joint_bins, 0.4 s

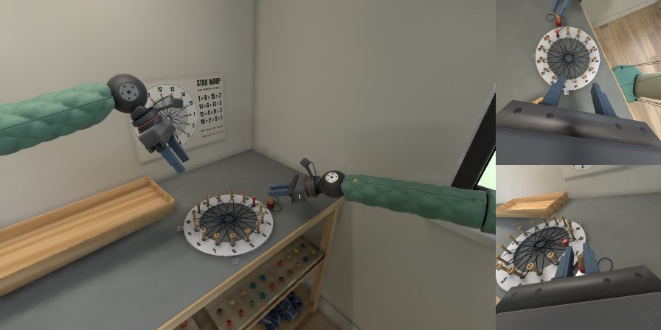R joints 77 57 -91 103 -42 20 -62, 840 -167 72, 40 85 -34, 90 -43 0, 19. L joints 94 48 -81 108 112 -76 147, 738 112 254, -3 -49 -87, -100 5 0, 51. Torso joints 562. Base. Head -6 28. Camera 154 -10 549, 88 -9 -47, -10 -100 0

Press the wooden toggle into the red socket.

126 128 129 128 128 128 126 60 128 128 128 128 128 128 128 117 128 128 128 128 128 128
